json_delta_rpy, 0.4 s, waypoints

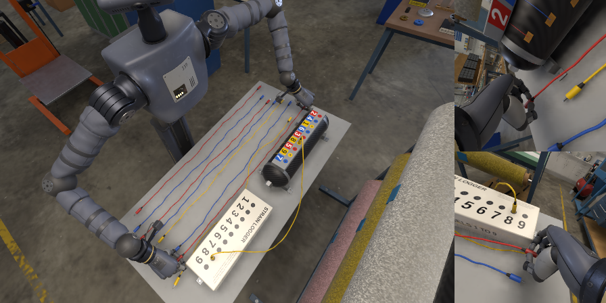R 405 -434 53, 1 30 -95, 99 -10 -2, 0, tips 18 35 106, 19 56 108, 6 43 67, -10 40 60, -21 39 54. L 404 498 37, 0 34 -94, -100 3 1, 1, tips 18 -34 107, 18 -56 108, 7 -44 64, -10 -43 57, -22 -41 52. Base. Camera 661 -358 978, -38 36 -85, 78 63 -8

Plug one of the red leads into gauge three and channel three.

{"right": {"position": {"x": 10.2, "y": 22.0, "z": 59.7}, "rotation": {"roll": 1.1, "pitch": -0.4, "yaw": 0.6}, "thumb": {"thumb_x": 0.0, "thumb_y": 9.9, "thumb_z": -4.9}, "index": {"index_x": 2.1, "index_y": -9.1, "index_z": -6.0}, "middle": {"middle_x": 0.0, "middle_y": 1.0, "middle_z": -3.9}, "ring": {"ring_x": 0.1, "ring_y": 1.1, "ring_z": -3.2}, "little": {"little_x": 0.0, "little_y": 1.0, "little_z": -2.0}}, "left": {"position": {"x": 7.8, "y": -17.1, "z": 74.1}, "rotation": {"roll": -13.9, "pitch": 2.1, "yaw": -3.4}, "grip": 0.00, "thumb": {"thumb_x": 1.0, "thumb_y": -7.0, "thumb_z": -3.1}, "index": {"index_x": 2.0, "index_y": 7.0, "index_z": -4.0}, "middle": {"middle_x": 0.0, "middle_y": -0.8, "middle_z": -0.6}, "ring": {"ring_x": 0.0, "ring_y": -0.1, "ring_z": -0.7}, "little": {"little_x": 0.1, "little_y": 0.2, "little_z": -1.2}}, "base": {"forward": 0.1, "left": 0.0, "turn_left": 0.1}}
